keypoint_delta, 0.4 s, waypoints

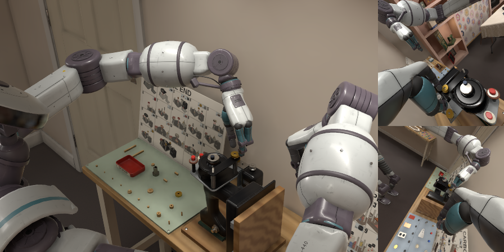R 255 769 896, 9 99 -14, -57 17 81, 0, tips 21 49 152, 25 66 155, 9 55 85. L 108 856 1155, 3 100 -7, -41 7 91, 16, tips 21 -33 153, 22 -85 155, 9 -53 91. Base. Camera 1948, -2 56 83, 100 4 0

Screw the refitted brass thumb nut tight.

R499500499t500502499i501498499m500500500 L472499462502499496498500504t500500500i500503500m500499501 B500500500
